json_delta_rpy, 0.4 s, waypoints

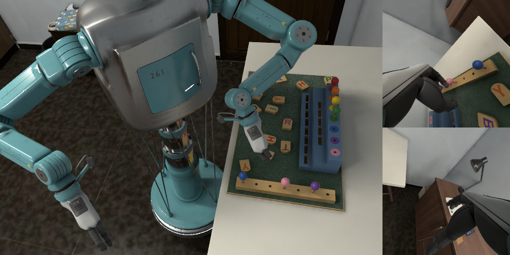R 367 -406 237, 0 0 -100, 100 0 0, 96, tips 15 -12 123, 21 106 124, 4 106 125. L 398 163 148, 8 37 -92, -95 30 4, 22, tips 16 -21 124, 15 -73 125, 6 -44 74. Camera 861 -284 1086, -58 25 -77, 52 84 -12

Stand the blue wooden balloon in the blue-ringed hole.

{"right": {"position": {"x": -0.1, "y": 0.0, "z": 0.0}, "rotation": {"roll": 0.1, "pitch": 0.0, "yaw": 0.1}}, "left": {"position": {"x": -3.7, "y": -91.3, "z": -30.7}, "rotation": {"roll": -2.9, "pitch": -1.5, "yaw": 2.6}, "thumb": {"thumb_x": 0.2, "thumb_y": -0.2, "thumb_z": 0.0}, "index": {"index_x": -0.1, "index_y": 0.6, "index_z": 0.0}, "middle": {"middle_x": -0.2, "middle_y": 0.3, "middle_z": -0.3}}}
